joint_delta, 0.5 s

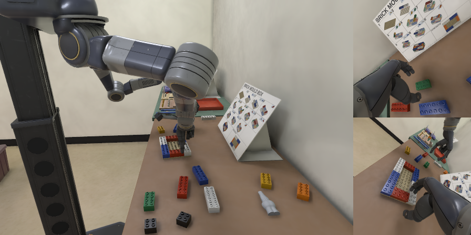R joints 45 76 -126 99 74 -21 -9, 399 -71 59, 0 1 -100, 36 93 1, 57, tips 15 10 124, 23 82 125, 6 82 125, -10 41 62, -22 40 56. L joints 52 41 -68 85 38 -63 -1, 563 220 107, 0 0 -100, -95 32 0, 58, tips 15 -10 124, 23 -83 125, 6 -83 125, -10 -40 66, -21 -39 59. Torso joints 638. Base. Camera 97 -820 465, 33 89 -32, 93 -36 -3

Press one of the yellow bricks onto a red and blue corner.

R623432557501289420732501t500500500i500501500m500501500r500500503l500500503 L500501500500500499500499t500500500i500500500m500500500r500500500l500500499 B500500500
